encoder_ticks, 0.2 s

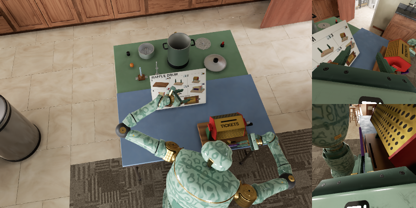R joints 85 43 -80 86 -66 98 -137, 474 -105 87, -54 75 -37, 74 64 21, 7. L joints 66 112 -31 129 -74 35 -12, 501 350 323, 81 -41 -42, -46 -89 -1, 76. Torso joints 172. Base. Camera -304 5 1758, 39 29 -87, 53 -84 -4
3018,2536,1140,3022,1292,3168,494,7,2794,3319,1690,3518,1205,2449,1914,76,172,0,0,2048

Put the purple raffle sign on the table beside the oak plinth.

3026,2516,1139,2995,1288,3173,498,0,2794,3319,1690,3518,1205,2449,1913,76,172,0,0,2048
